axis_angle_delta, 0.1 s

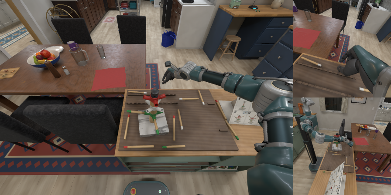R 699 -116 159, 5 45 -89, 100 -9 1, 5, tips 15 32 124, 15 62 125, 7 43 74, -10 40 66, -21 39 59. Base. Head 0 50. Camera 132 -4 665, 64 0 -77, 0 -100 0

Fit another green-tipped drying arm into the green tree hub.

position: 1.3 6.0 3.0; rotation: 0.98 -0.05 -0.17 8.7; gripper: 0.6; thumb: 0.0 0.0 0.0; index: 0.0 -0.1 -0.1; middle: 0.0 0.0 0.0; little: 0.0 0.0 0.0
base: 0.0 0.0 0.0
head: -0.2 0.0
